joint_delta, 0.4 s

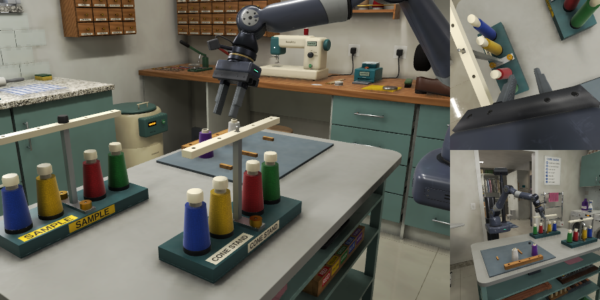R joints -32 47 53 22 65 -58, 557 401 1053, 5 43 -90, 99 -12 0, 40. Torso joints 522. Base. Camera -32 1207 1274, 56 -77 -31, -81 -59 -1

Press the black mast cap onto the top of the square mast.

R580510500428537504500 B500500500
